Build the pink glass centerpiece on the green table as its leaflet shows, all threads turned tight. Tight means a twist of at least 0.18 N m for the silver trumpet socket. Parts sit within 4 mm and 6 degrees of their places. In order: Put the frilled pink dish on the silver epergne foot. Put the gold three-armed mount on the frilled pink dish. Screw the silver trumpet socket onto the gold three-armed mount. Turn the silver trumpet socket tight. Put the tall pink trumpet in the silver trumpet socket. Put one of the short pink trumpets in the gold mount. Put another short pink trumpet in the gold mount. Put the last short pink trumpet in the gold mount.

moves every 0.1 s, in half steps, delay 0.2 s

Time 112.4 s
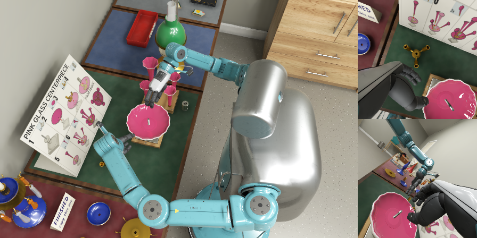C558 R483780439476593472447463423029t515525624i524569626m506569625e562784487 L458795401551548571538413531043t515483624i524425625m506424625e489748317

R417532426518494488500 L503476468514518531500e507492433
R419538429516494488500 L505476468514518531500
R422546430513496489500 L506478466512518531500
R424550432510496493500 L504476466512518531500
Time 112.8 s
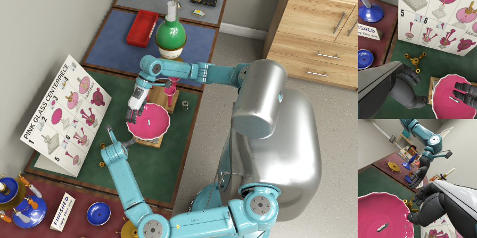C558 R463787422490599487450483415030t515524624i524569626m506569625e536779478 L459789393548554569564425515041t515481625i524426626m506425625e490747302

R425554435510498495500 L503476468514518531500
R425556437510498495500 L503476468513518533500
R427558435510498495500 L504478466511518532500
R432556439507498496500 L506478466512518531500
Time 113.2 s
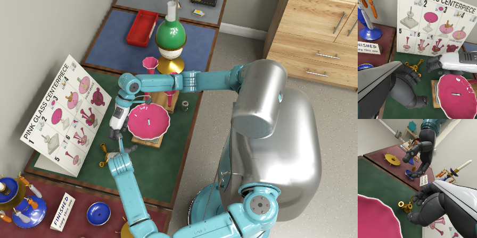C558 R448798409496600495451494413030t515524624i524569626m506569625e521776463 L460784386544558568581441498040t515481625i524426626m506425625e493747289

R452554457505498497500 L505478468514518531500
R474550476504498499500 L505478468514518531500
R490532491 L503476468514518531500
L503476468512518531500e530498454
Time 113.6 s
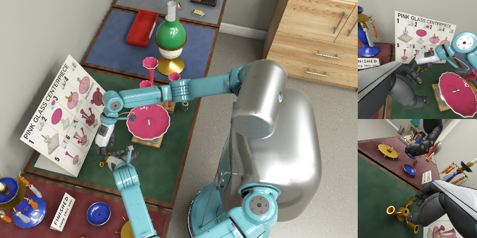C558 R436809399501600500452500412030t515524624i524569626m506569625e511770446 L461780379538562568591463483040t515481625i524426626m506425625e498748278

L505478468512518531500e529496456
L505478468512516531500
L503484474511514526500
R500500500 L501488482507510519500
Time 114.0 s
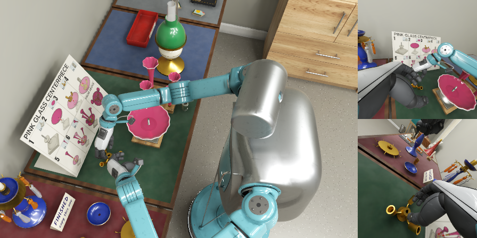C558 R435812398500600500453500412030t515524624i524569626m506569625e510770444 L461775372532564570594487468040t515481625i524426626m506425625e504748268

L501494490504506509500
hold
hold
hold
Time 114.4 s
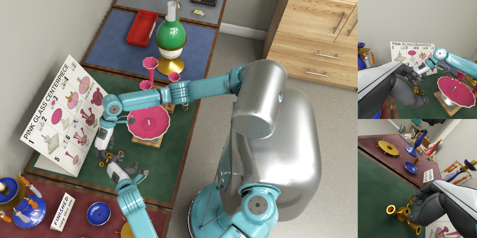C558 R435812398500600500453500412030t515524624i524569626m506569625e510770444 L462772368529565571592500462040t515481625i524426626m506425625e508749263

hold
R500514500
R500526500498502499500
R500536500
R500536500
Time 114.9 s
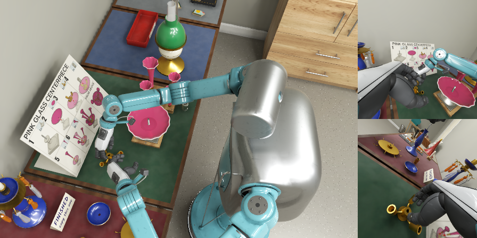C558 R435814398500600500452500412030t515524624i524569626m506569625e511770444 L462772368529565571592500462040t515481625i524426626m506425625e508749263

R500532500
R500524500t500503500i500496500m500497500
R500514500t500505500i500494500m500495500
R500506500i500494500m500495500
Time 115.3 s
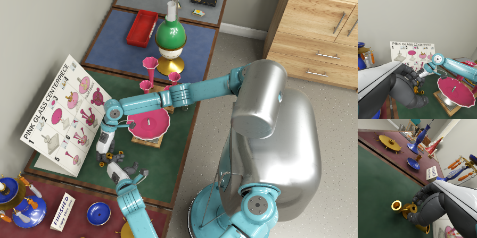C558 R435821398500600500452500412030t515524624i524569626m506569625e511772442 L461772368529565571592500462040t515481625i524426626m506425625e508749263

R500502500t500504500i499494500m500495500
Rt500499500i499493500m500495500
Ri500493500m500495500
Ri500499499m500494500
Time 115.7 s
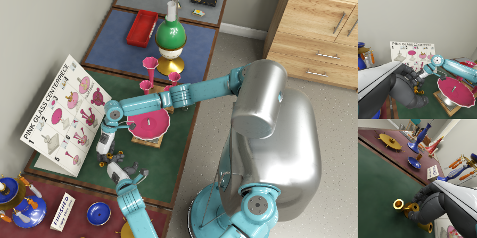C558 R435822398500600500452500412019t515529624i524563626m506563626e512773442 L462772368529565571592500462040t515481625i524426626m506425625e508749263

Rm500494500
Rm500494500
Rt500506499i499495499m500498498
R500498500t500510498i499493499m500498498
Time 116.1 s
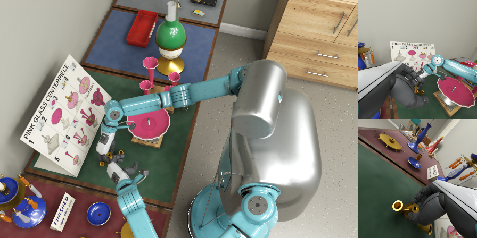C558 R435822398500600500452500412019t515526625i524561625m506558626e512773442 L461772368529565571592500462040t515481625i524426626m506425625e508749263

R500490500t500509498m500500498
R500478500t500509498m500498498
R500464500t501510498m500496498
R500456500i499494498
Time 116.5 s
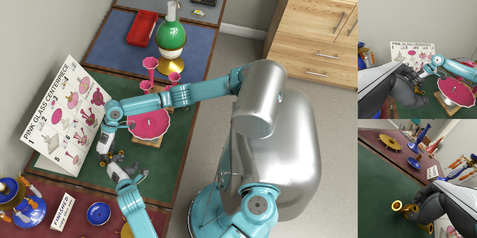C558 R435821398500600500452500412017t515527624i524559626m506558625e512773442 L461772368529565571592500462040t515481625i524426626m506425625e508749263

R500458500t502511497i499493498
R500464500t502512497m499495498
R500478500t502514497i498492498m499494498
Rt502513497
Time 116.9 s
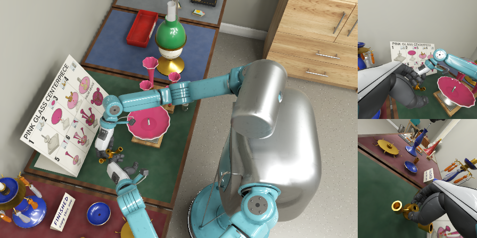C558 R435813398500600500452500412016t515528624i524559626m507558625e511771444 L461772368529565571592500462040t515481625i524426626m506425625e508749263

hold
hold
hold
R500494500 L500496500
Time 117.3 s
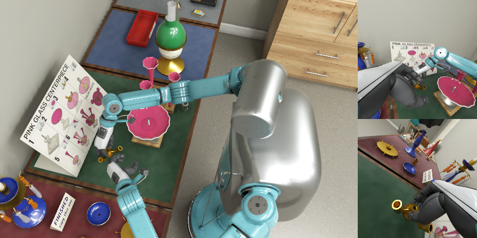C558 R435811398500600500452500412015t515528624i524559626m506557625e511770444 L461772368529565571592500462040t515481625i524426626m506425625e508749263

R500482500e502480492 L502484501e507504504
R500468500e504462487 L502468501e512500510
R502454499e504448485 L502454499e513488512
R502448501e504446487 L500448500e511482512
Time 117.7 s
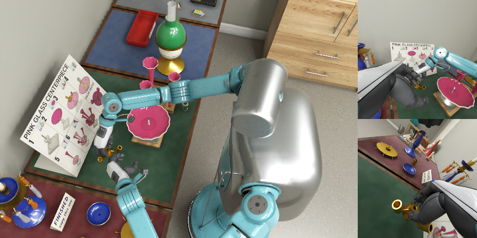C558 R435808398500600500452500412015t515528624i524559626m506557625e511769444 L461770368529565571592500462040t515481625i524426626m506425625e509749264

R500444500i499491497m500496498e504444487 L500446500e509476511
R500452500e504446487 L500454500e509474511
R500456500e504446487 L500456500e510472509
R500458500e504446487 L500458500e508472509
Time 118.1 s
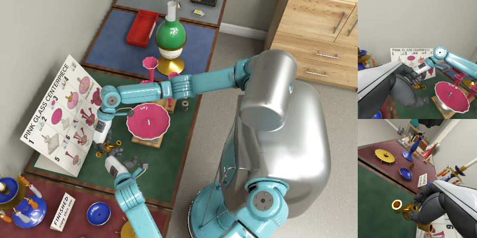C558 R435797398500600499452500412015t515528624i524559626m506557625e512757441 L462759368529565570592500462040t515481625i524426626m506425625e511746266

R498458499e504446487 L500458500e507472510
R500460500e504448487 L498460499e507474510
R500458500e504446487 L499460502e507474510
R500460500e502444486 L500462500e509476513
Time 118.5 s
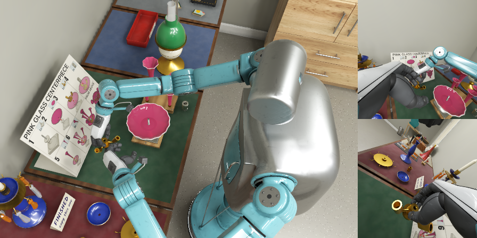C558 R435788398500600500452500412015t515528624i524559626m506557625e512746438 L462750368529565570592500462040t515481625i524426626m506425625e513739268

R500468500e502444484 L498470499e511480512
R500484500e502462484 L498484499e509494513
Le506504508
R500502500
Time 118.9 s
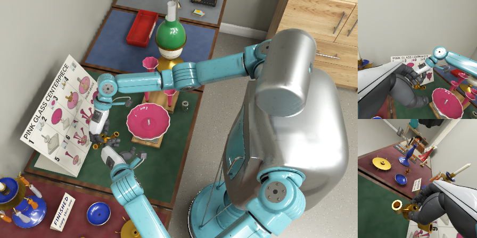C558 R435781398500600499452500412015t515528624i524559626m506557625e513734435 L462742368529565570592500462040t515481625i524426626m506425625e514734271

hold
Ri498490496
hold
R510500509500502500500
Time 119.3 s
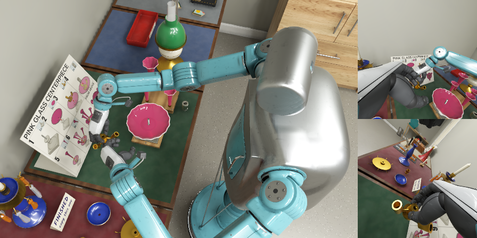C558 R435781398500600500452500412015t515528624i524559626m506557625e513733434 L461743368529565570592500462040t515481625i524426626m506425625e515735272

R529502523498506499500
R552504542499512498500
R571506556496518499500e565584579
R582508563496520499500e576574590
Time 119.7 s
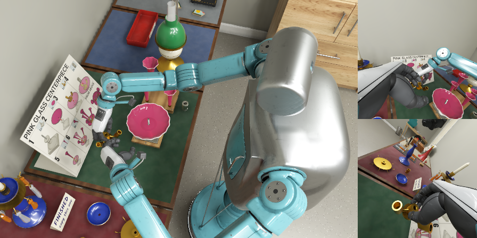C558 R439781401500600499449499414015t515528624i525558626m506557625e516738437 L461743368529565570592500462040t515481625i524426626m506425625e515735272

R586508564497520497500
R586506564495520496500
R586506564494520498500
R584506564496518499500
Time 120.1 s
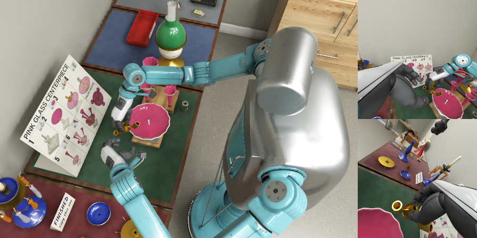C558 R454783413501600497438498421015t515528624i525558626m506557625e532754454 L461742368529565570592500462040t515481625i524426626m506425625e515735272

R577506559497518497500
R558512546497514497500
R534524526498508499500m500497499 L500500500
R515524513
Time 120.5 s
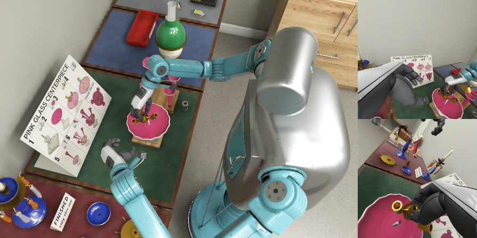C558 R473785427501600494427497432015t515528624i525558626m506557625e551762467 L462742368529565570592500462040t515481625i524426626m506425625e515735272

hold
R500502500501500498500
hold
hold
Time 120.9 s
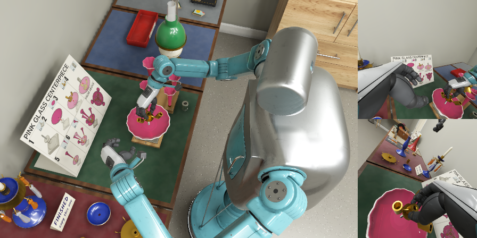C558 R477789430501600493425496434015t515528624i525558626m506558625e558763469 L461742368529565570592500462040t515481625i524426626m506425625e515735272

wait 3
R500502500
R500506500501504502500
R500508500503506505500
R501508498503506505500
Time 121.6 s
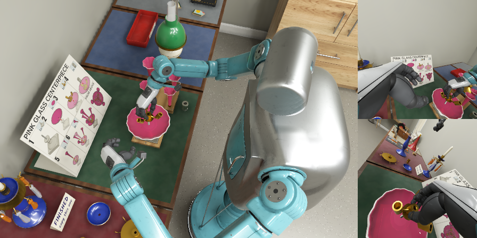C558 R476789430502600493425497434015t515528624i525558626m506558625e557763469 L461742368529565570592500462040t515481625i524426626m506425625e515735272

R500510500503504503500
R500510500
R498510499
R500510500
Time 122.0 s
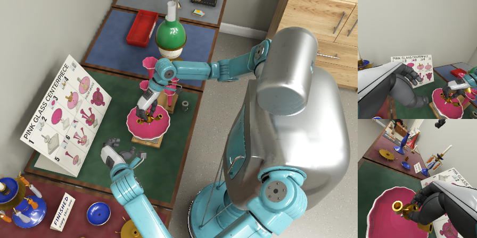C558 R476791430499600495423496437015t515528624i525558626m506558625e559764469 L461742368529565570592500462040t515481625i524426626m506425625e515735272

R500510500t503513496i497490496
R500508500
R500508500
R500510500
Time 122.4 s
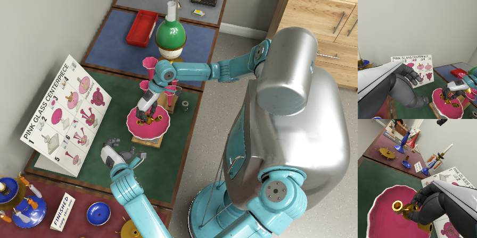C558 R476794430499600496423496437015t515528624i524558626m506558625e560765468 L461742368529565570592500462040t515481625i524426626m506425625e515735272

R500510500
R502510501
R502510501
R500510500
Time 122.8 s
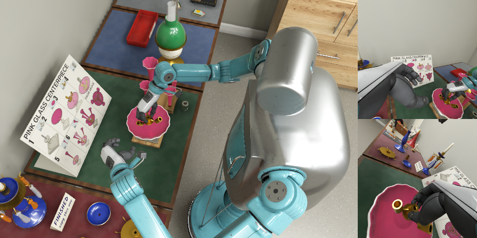C558 R476795430498600495423496437015t515528624i524559626m506557625e561765468 L461742368529565570592500462040t515481625i524426626m506425625e515735272

R500510500
R500510500
R500508500
R500508500
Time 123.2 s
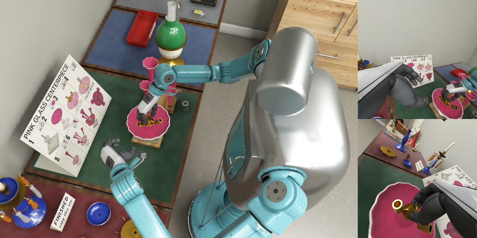C558 R476798430499600495423496437015t516528624i524559626m506557625e561766467 L461742368529565570592500462040t515481625i524426626m506425625e515735272

R500510500
R500510500
R500510500
R500510500
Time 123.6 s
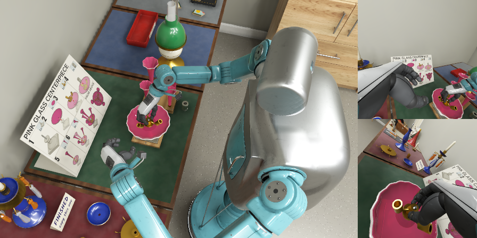C558 R476800430499600495423496437015t516528624i524559626m506557625e562766467 L461742368529565570592500462040t515481625i524426626m506425625e515735272

R500508500
hold
Rt502513497m500498499
hold
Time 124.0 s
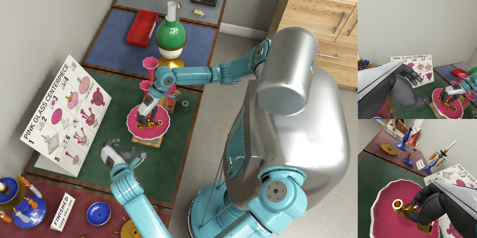C558 R476802430498600495423496437016t515527624i524558625m506557625e562766467 L461742368529565570592500462040t515481625i524426626m506425625e515735272

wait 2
R500500500500496500500
R500500500500492500500
R500500500500490500500
R500500500500492500500
hold
R500500500500498500500
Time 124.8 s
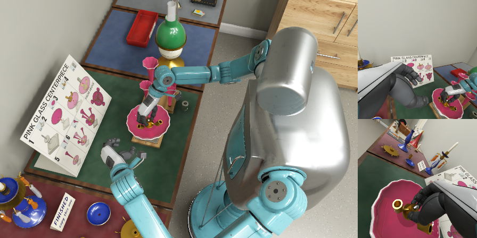C558 R476802430499600495425496434016t515527624i524558625m506557625e561766467 L461742368529565570592500462040t515481625i524426626m506425625e515735272

hold
hold
hold
Rt500507499i499495499m500499500
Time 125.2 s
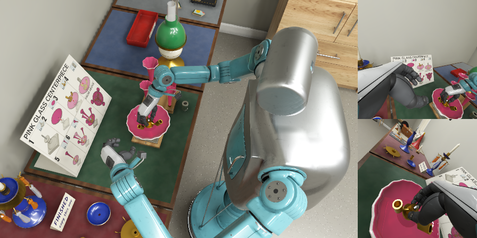C558 R476802430499600495427496431016t515527624i524558625m506557625e561765468 L461742368529565570592500462040t515481625i524426626m506425625e515735272

Rt500499500i500499500m500499500
Ri500501500m500501500
R500496500t500498500i500502500m500502500
R501476502t500498500i500502500m500503500
R509456507502498501500t500498500i500503500m500503500
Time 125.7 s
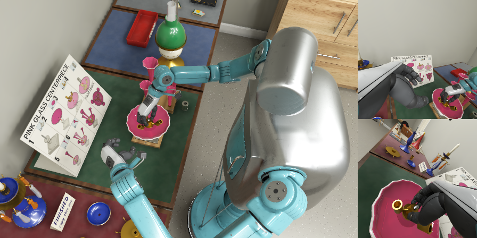C558 R476802430499600495427496431018t515525624i524560626m506558626e561765468 L461742368529565570592500462040t515481625i524426626m506425625e515735272

R533452522502490499500
R560462538503484497500t500501500i500504500m500505500e536484542
R577482551502482499500t500496500i500509500m500510500
R586498556501482502500t500494500i500511500m500512500
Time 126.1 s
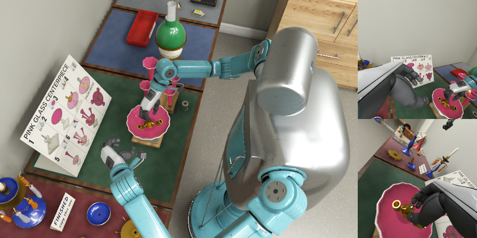C558 R479795432499600496429497429023t515524624i524562626m506561626e561763471 L461742368529565570592500462040t515481625i524426626m506425625e515735272

R587510558501482502500t500495500
R585518560499484502500m500505500
R579528564499484502500e587472531
R574536567499482502500e575474522
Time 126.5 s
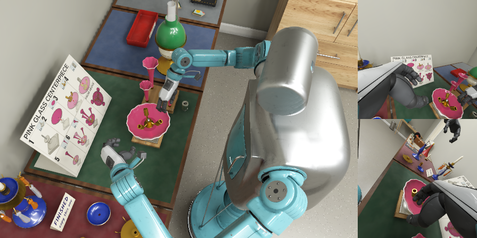C558 R497793443498600498439497421038t515520624i524573626m506572626e577759482 L462742368529565570592500462040t515481625i524426626m506425625e515735272

R564546566502478499500
R551552561506476495500
R533554543506482495500
R518548526504490495500
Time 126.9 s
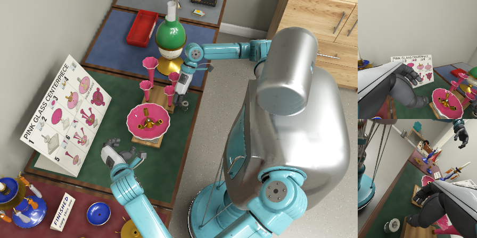C558 R514802459498600498453497412040t515519624i524574626m506574626e593753487 L462742368529565570592500462040t515481625i524426626m506425625e515735272

R507528510
R501510502502498499500
hold
hold
